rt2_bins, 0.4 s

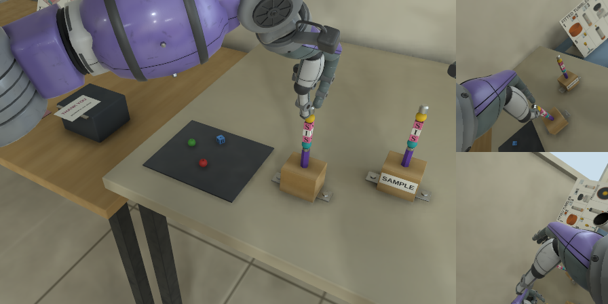R 488 -339 334, 78 61 12, 62 -78 -10, 96, tips 15 -12 123, 21 106 124, 4 106 125, -13 107 122. L 640 -162 167, 2 -1 -100, -93 38 -3, 8, tips 15 -30 124, 16 -61 126, 6 -45 75, -10 -41 66. Camera 130 -214 500, 72 26 -64, 32 -95 -3

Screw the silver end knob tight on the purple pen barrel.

0 128 128 128 128 128 128 0 128 128 128 128 128 128 128 128 128 128 128 128 128 128 128 128 128 128 255 127 121 127 129 135 127 128 128 128 128 128 128
